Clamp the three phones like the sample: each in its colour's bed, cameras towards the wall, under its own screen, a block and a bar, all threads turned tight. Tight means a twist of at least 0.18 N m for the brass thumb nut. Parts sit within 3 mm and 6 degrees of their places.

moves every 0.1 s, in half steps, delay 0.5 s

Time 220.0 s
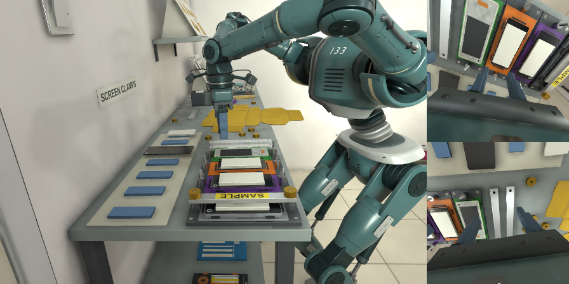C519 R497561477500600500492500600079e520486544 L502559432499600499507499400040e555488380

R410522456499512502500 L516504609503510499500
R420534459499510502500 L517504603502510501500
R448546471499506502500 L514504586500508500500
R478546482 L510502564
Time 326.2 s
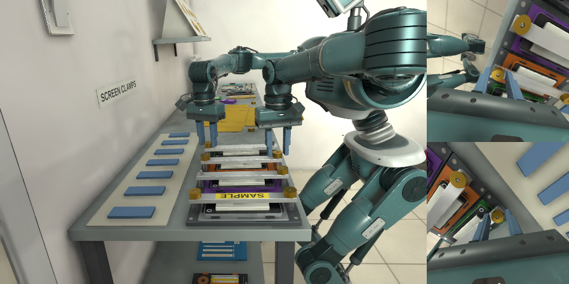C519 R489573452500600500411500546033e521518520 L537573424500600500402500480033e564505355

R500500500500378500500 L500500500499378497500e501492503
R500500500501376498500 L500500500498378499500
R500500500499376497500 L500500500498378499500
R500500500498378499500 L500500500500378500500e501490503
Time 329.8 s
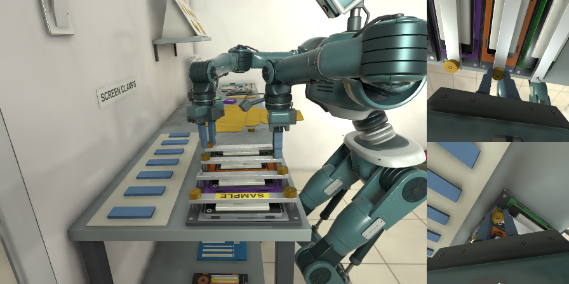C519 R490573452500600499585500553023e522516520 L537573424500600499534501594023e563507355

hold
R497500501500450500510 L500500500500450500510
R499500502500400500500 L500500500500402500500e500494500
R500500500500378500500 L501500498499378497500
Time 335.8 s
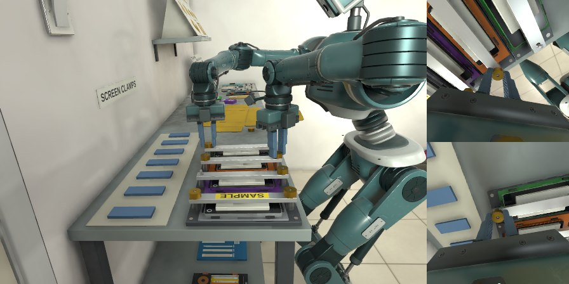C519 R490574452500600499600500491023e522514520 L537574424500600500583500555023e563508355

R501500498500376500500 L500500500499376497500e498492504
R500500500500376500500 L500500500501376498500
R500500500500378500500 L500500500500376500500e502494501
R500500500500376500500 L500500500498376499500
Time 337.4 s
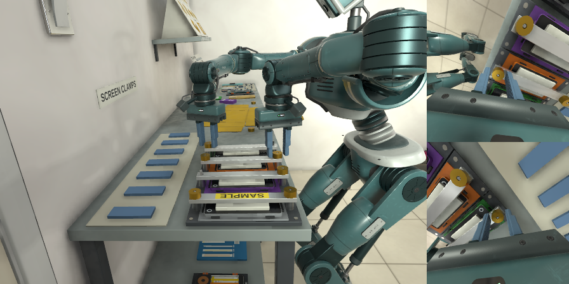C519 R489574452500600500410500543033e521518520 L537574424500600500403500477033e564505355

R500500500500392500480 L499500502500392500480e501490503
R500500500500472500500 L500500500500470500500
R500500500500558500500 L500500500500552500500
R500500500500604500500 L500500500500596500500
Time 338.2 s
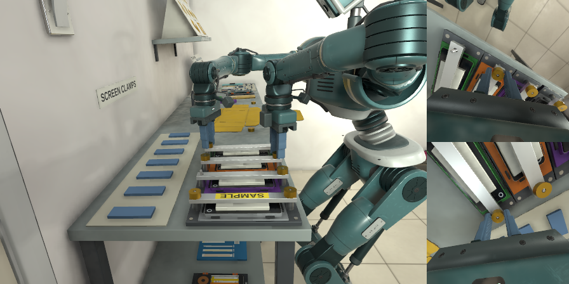C519 R490574452500600500453500412026e521519520 L537574424499600500519500402025e564502356

R498500499500612500500 L500500500501606503500
R498500499500614500500 L500500500501606503500
R498500499502612501500 L502500501500606500500e498504499
R498500499502612501500 L502500501500606500500
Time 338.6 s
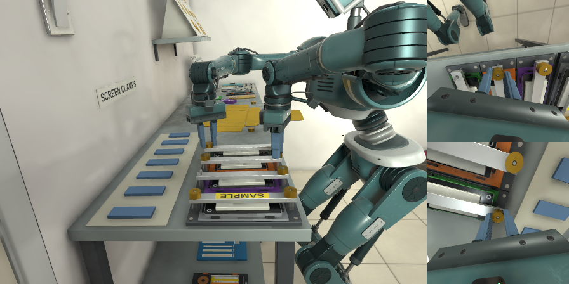C519 R490574452500600500402500480025e521518520 L537574424500600500441500419025e564504356

R498500499501612503500 L502500501500606500500
R498500499501614503500 L502500501502606501500e500502500
R498500499501614503500 L502500501502606501500
R498500499501612503500 L502500501502606501500
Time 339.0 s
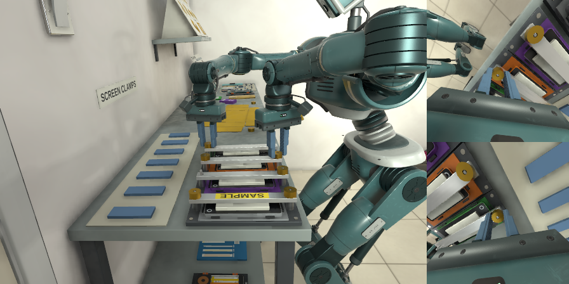C519 R490574452501600500413500549025e521518520 L537574424500600500404500473025e564505355

R498500499502606501500 L502500501500600500500
R498500499500582500500 L502500501500578500500e498502499
R498500499500552500500 L502500501500552500500
R498500499501538503500 L502500501500538500500
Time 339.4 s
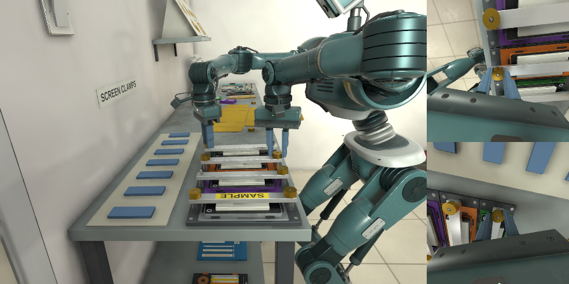C519 R490574452501600500486500599025e521517520 L537574424500600500417500556025e564506355

R498500499501534503500 L502500501502534501500
R498500499500534500500 L502500501502534501500
R498500499500534500500 L502500501500534500500e500498500
R498500499500534500500 L500500500500534500500
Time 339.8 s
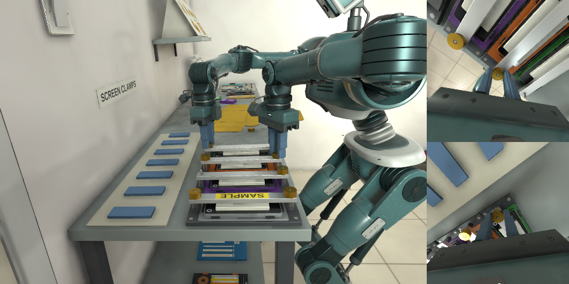C519 R490574452501600500550500586025e522516520 L537574424500600499467501594025e563507355

R498500499500534500500 L500500500500534500500
R500500500500534500500 L500500500500532500500
R500500500499534502500 L500500500500532500500
R500500500500534500500 L500500500500534500500
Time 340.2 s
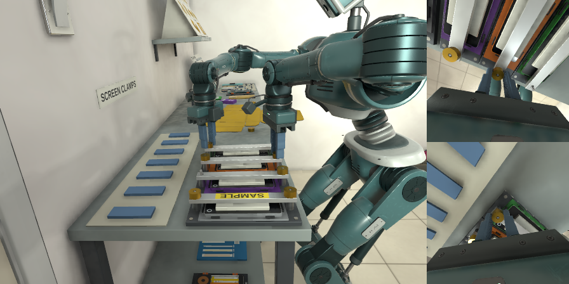C519 R490574452500600500571500571025e522516520 L537574424500600500492500600025e563507355

R498500499500534500500 L500500500500534500500e500498500
R499500497500534500500 L500500500500534500500
R499500497500534500500 L500500500500534500500
R498500499500534500500 L500500500502534501500
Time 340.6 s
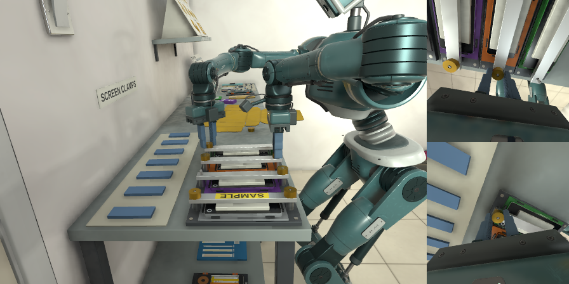C519 R489574452500600500584500554025e522516520 L537574424500600499513501599025e563507355

R500500500500496500500 L500500500500496500500
hold
hold
hold
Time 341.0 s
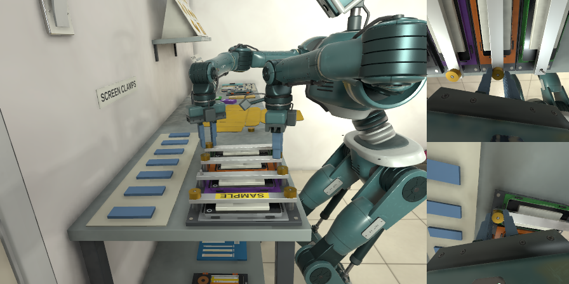C519 R490574452500600500596500529024e522515520 L537574424500600499540501592024e563508355

hold
L500500500498450499510
L500500500498400499500e499490502
L500500500499378497500
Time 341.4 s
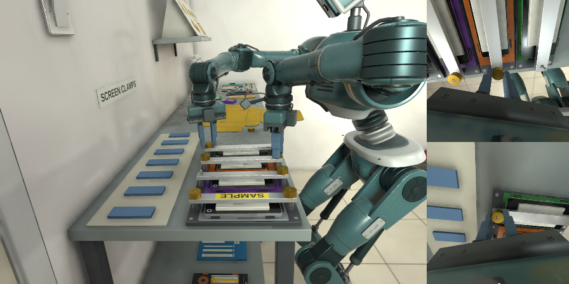C519 R490574452500600500596500526024e522515520 L537574424500600499542501591023e563508355

L500498500501388498480
L500500500500440500500
L500500500500498500500
L500500500500528500500
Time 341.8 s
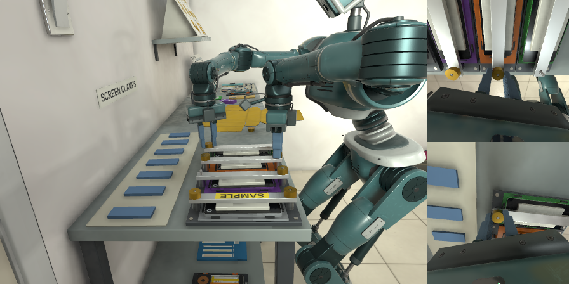C519 R490574452500600500596500527023e522515520 L537574424500600499508501600033e563507355

L500500500500534500500
L500500500500534500500e499496502
L500500500500536500500
L500500500500536500500
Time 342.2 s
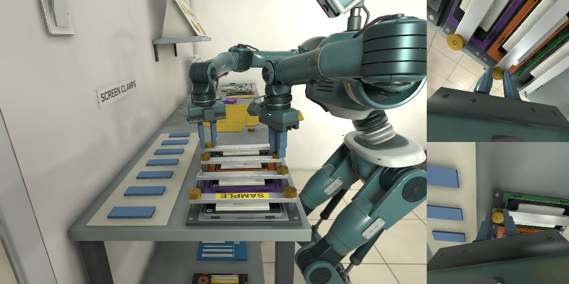C519 R490574452500600500596500527023e522515520 L537574424501600500464501593023e563507355

L500500500500534500500
L500500500500524500500
R500500500500500500500 L500500500500498500500
hold
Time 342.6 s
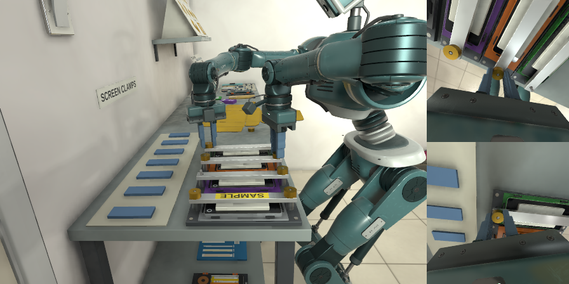C519 R490574452500600500596500527023e522515520 L537574424501600499487501599023e563507355

hold
hold
hold
R500500500500500500512 L500500500500498500512
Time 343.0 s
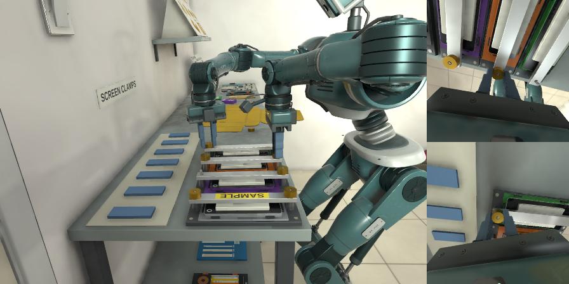C519 R490574452500600500596500527023e522515520 L537574424501600499501501600023e563508355

hold
hold
hold
hold
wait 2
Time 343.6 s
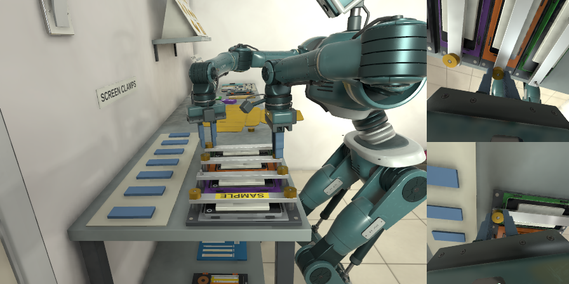C519 R490574452500600500596500527024e522515520 L537574424501600499499501600023e563508355

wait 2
R500480500
R500450500500500500506
R504426513500502500500
R509418534
R519440564500506500500 L499480502
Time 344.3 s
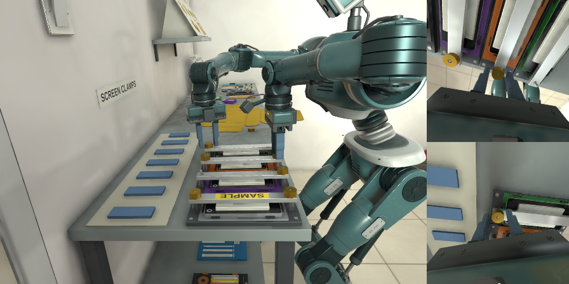C519 R490574452500600500596500527035e522515520 L537574424501600499498501600035e563508355

R529472589500508500500 L499452506500500500506
R531494606500510500500 L499444533500504500500
R532500609501510498500 L496456570500508500500e444454552
R534502609501510498500 L493476597500512500500e420454578
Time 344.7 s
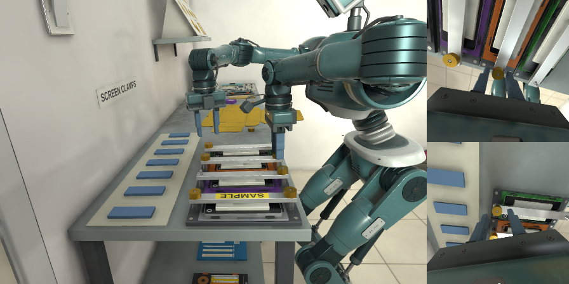C519 R490563454500600500596500526041e522511521 L537574424501600499498501600035e563508355

R534502609501510498500 L494492607500512500500e415464591
R534502609501510498500 L494502612501512498500e419474600
R532500609501510498500 L494504612501512498500
R534500609501510498500 L494506612502512501500
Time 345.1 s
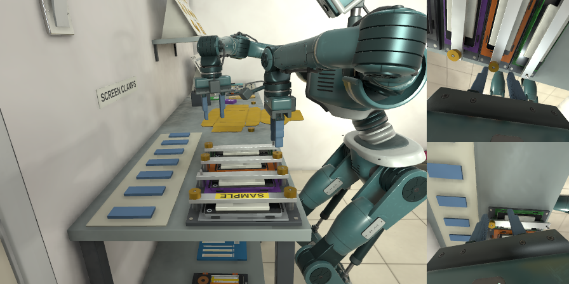C519 R497557476500600500598501520041e523505546 L537564431501600499501501600041e558501360

R534500609500510500500 L493504614502512501500
R535500608500510500500 L492504613502512501500e458496609
R533500607501510498500 L493504611502512501500e468498611
R533500607501510498500 L493504611502512501500e476502609
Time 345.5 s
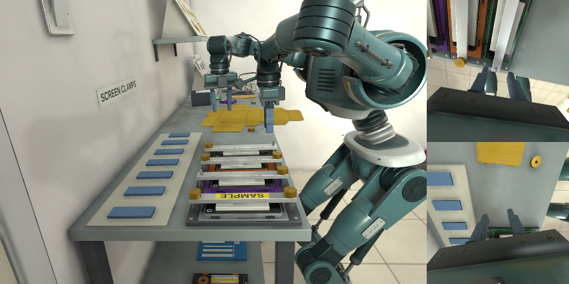C519 R504557499500600499599500513041e530505569 L535563454501600499510501599041e541495381

R533500607501510498500 L493504611502512501500
R533500607501510498500 L493504611502512501500
R533500607500510500500 L493504611502512501500
R533500607502510501500 L493514606502512501500
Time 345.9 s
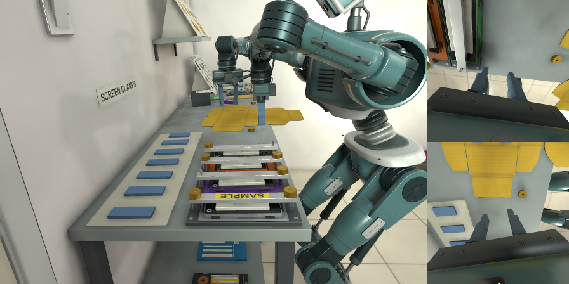C519 R510557519499600499600501506041e540507585 L534564475501600499518501598041e533495399

R533500607503510499500 L492528599502512501500
R533500607501510498500 L494542569502508501500
R530500608500510500500 L495552531
R531500606500510500500 L496540507
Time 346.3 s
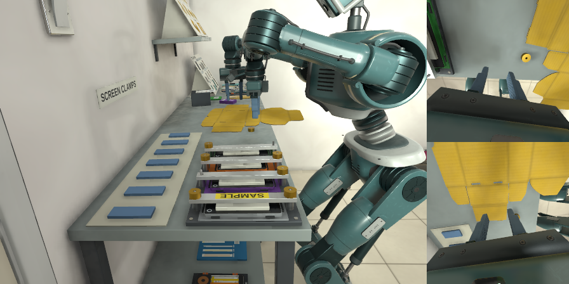C519 R518557544500600499600500498041e563513604 L532565502500600499527500596041e529497428

R532500604501510498500 L496518500
R533500607503510499500 L498504499
R533500607502510501500e568526499
R532498609502510501500e558528496 Le504490502
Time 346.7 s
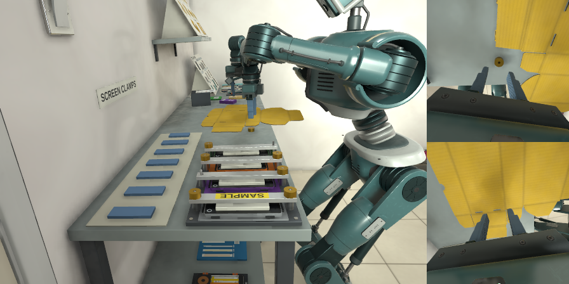C519 R524557565500600499600500491041e579518610 L531571516501600500533500594041e530503442

R531500606500510500500e547524495
R533500607500510500500e543508495
R533502607501510498500e540490496
R531500606503510499500e536480496
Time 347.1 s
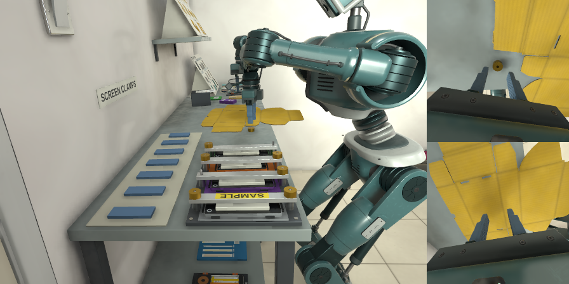C519 R532557590500600500599500483041e600525613 L531575517500600500533500594041e530506443

R532500609502510501500e529474497
R530502608502510501500e520470497 Le500500500
R529508605502510501500e511474497
R523538582502508501500e507488499
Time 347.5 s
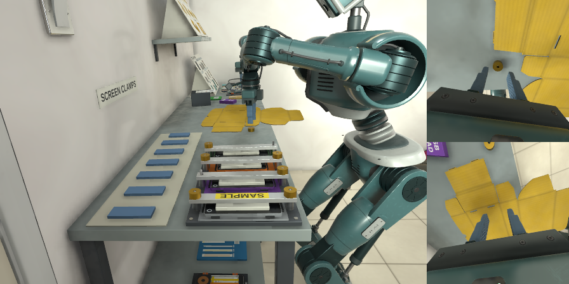C519 R540557613500600499597500476041e610527611 L531575517500600500533500594041e530504443

R515574550e510498498
R505586521e510502498
R502574505
R498546499
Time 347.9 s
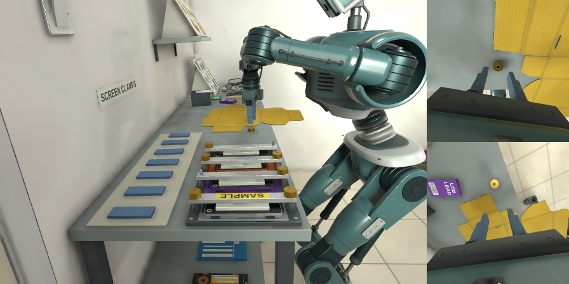C519 R547558635500600499595500469041e615522611 L531575517500600500533500594041e530504443

R498520499
hold
hold
hold
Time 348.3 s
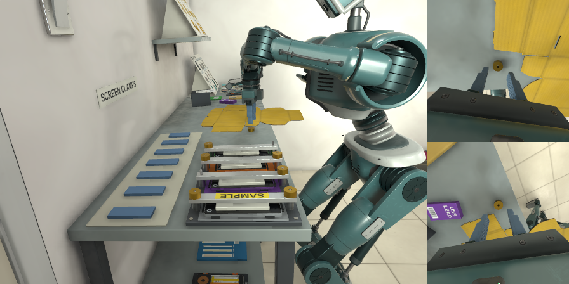C519 R549573642500600500594500467041e616522610 L531575517500600500533500594041e530504443

R502508501 L499508502
R505518503 L497518501
R506524501 L496526500
R504526500 L497526501
R502526501 L499526502
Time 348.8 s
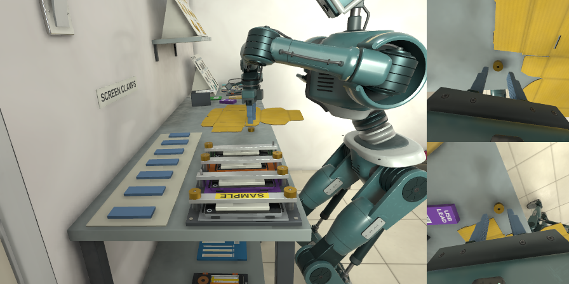C519 R548576642500600500594500467041e616522610 L531575517500600500533500595041e530504443

R500524500 L500524500
R500518500 L500518500
R500514500500502500472 L500514500500500500472
hold
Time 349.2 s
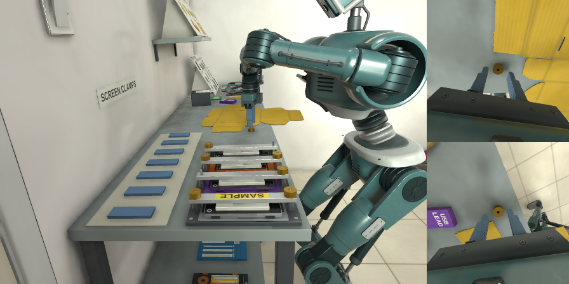C519 R549579642500600500594500467041e617521610 L530579517500600500533500594041e530506444

hold
hold
hold
hold
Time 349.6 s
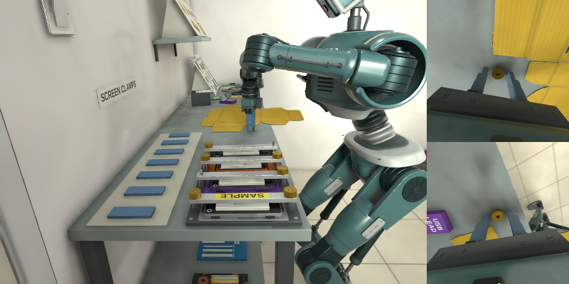C519 R549584643500600500594500467041e617521610 L530584517500600500533500594041e529509445

hold
hold
hold
hold
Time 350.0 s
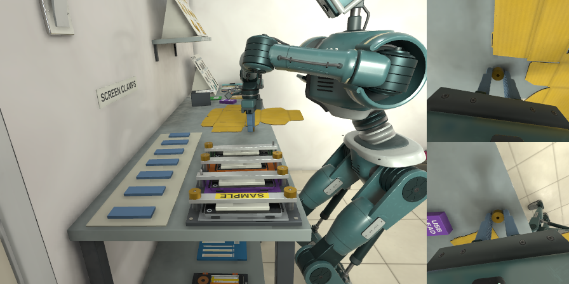C519 R549585643500600500594500466025e617521610 L530584517500600500533500594024e529509445

R500496500 L500496500
R500472500 L500474500
R500444500 L498446499
R500418500e500504500 L497420492
R499402497500498500500 L495410484500494500500
R498400486500488500500 L486432466498458499500
R499412468501472498500 L479466449498416499500
R495446435499440497500e508488497 L475488435498394499500
R495478410498412499500e522478493 L471496429498390499500
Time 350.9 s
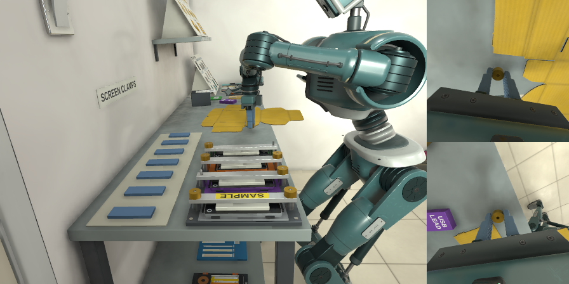C519 R549577643500600500594500466025e617521610 L530577517500600500533500595024e530504443

R496496394498398499500e524482492 L470500426499390497500
R496500390497396501500 L471502425499390497500
R494500389497396501500 L469500424498390499500e515466440
R493500391497396501500 L469500424498390499500e518464444
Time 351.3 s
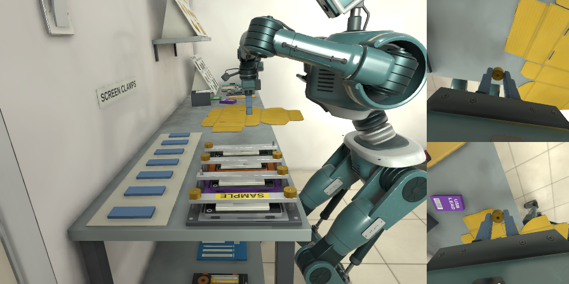C519 R549557638500600501598500481025e617520610 L527565509500600500493500600024e530496433

R493500391498396499500 L470500426498390499500e519468445
R494502389498396499500 L471500425498390499500
R494502389498396499500 L469500424498390499500
R494500389497396501500 L471500425498390499500
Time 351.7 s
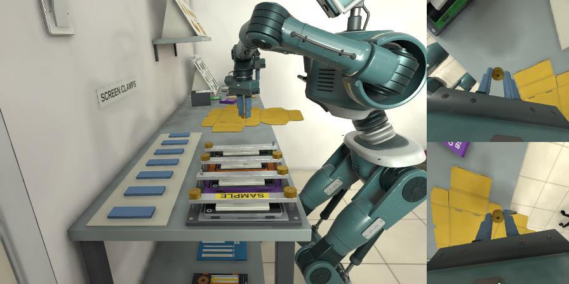C519 R548556619500600501590500543025e620518609 L521565495500600500431500572024e531492423

R493500391497398501500 L470500426498390499500e527472460
R493500391498396499500 L469500425498390499500
R493500391498398499500 L469498425500390500500
R493500391498398499500 L469500424500390500500e521490459
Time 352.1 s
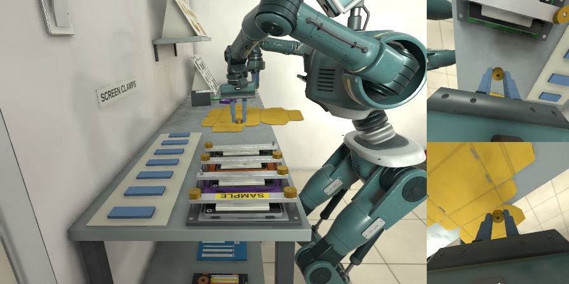C519 R547556593500600501527499596025e616519610 L515565477500600500400500490024e536484408

R495500392498398499500 L471498425498390499500e515508449
R494500393498398499500e376504483 L470500426498392499500e508526441
R494500393498398499500 L470500426498392499500e508536437
R493498391498398499500 L471500425498390499500e511532443
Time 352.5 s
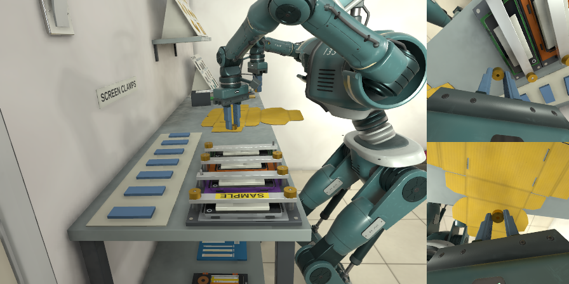C519 R545556570500600501453499588025e601520612 L508565461500600500438500421024e541479400

R493500391498398499500 L471500425498388499500e513530448
R493500391498398499500 L471500425500390500500e515532449
R495500392498398499500e383488413 L469500425500390500500e516528456
R495500392498398499500e396478404 L469500424500390500500e515526463
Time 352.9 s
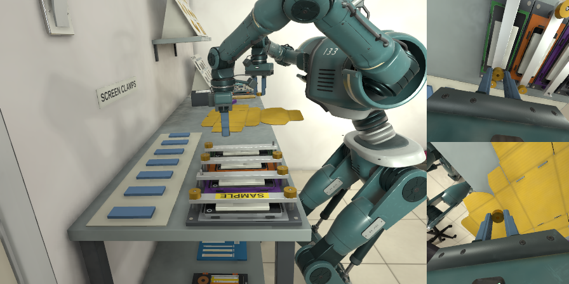C519 R544556547500600501406500533025e575521609 L502565445500600500513500401024e544483388

R495500392498398499500e409476397 L471500425499390497500e514528464
R493500391498398499500e421484392 L472500427501390498500e513522471
R493500391498398499500e436474393 L472502432500392500500e513512480
R495500392498396499500e447476392 L475504435498398499500
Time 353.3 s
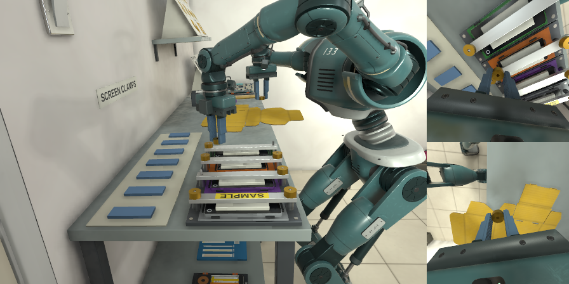C519 R543556524500600501409500459025e546520593 L496565429500600500580500441024e547490377

R494498393497396501500e458488389 L482514452498428499500
R493498391497396501500 L489522469500460500500
R495500392498396499500e477492392 L494518486
R493500391498396499500e488484393 L496506494499496502500
